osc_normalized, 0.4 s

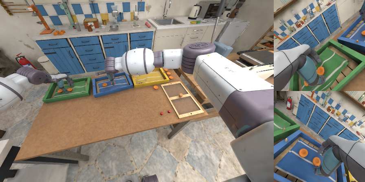R 816 72 54, 1 0 -100, 99 14 1, 53, tips 21 21 153, 30 94 155, 6 95 154. L 810 423 51, -1 0 -100, -99 16 1, 55, tips 21 -20 153, 30 -96 155, 6 -96 154. Base. Head -12 50. Camera 207 -16 602, 63 -13 -77, -21 -98 0

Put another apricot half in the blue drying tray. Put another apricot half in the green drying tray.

[0.032, -0.145, 0.196, 0.003, 0.010, -0.015, 0.11, 0.000, 0.000, 0.000, 0.000, 0.000, 0.000, 0.000, 0.000, 0.000, -0.026, -0.170, 0.190, 0.001, -0.003, -0.060, 0.07, 0.000, 0.000, 0.000, 0.000, 0.000, 0.000, 0.000, 0.000, 0.000, 0.000, 0.000, 0.000, 0.000, 0.000]
